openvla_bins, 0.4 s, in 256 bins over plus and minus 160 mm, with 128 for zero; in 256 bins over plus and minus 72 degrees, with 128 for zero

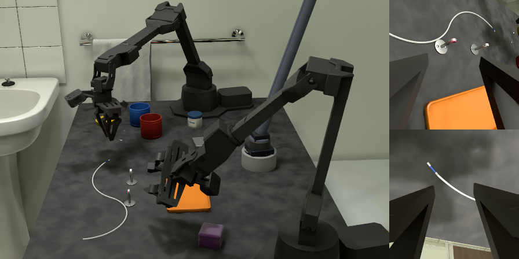R -246 16 1605, 0 95 33, 44 29 -85, 33. L -104 120 1326, -58 25 78, 17 -89 42, 44. Camera 760, -1 -91 -41

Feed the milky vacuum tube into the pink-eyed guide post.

118 151 129 147 86 105 109 114 146 151 135 130 106 155
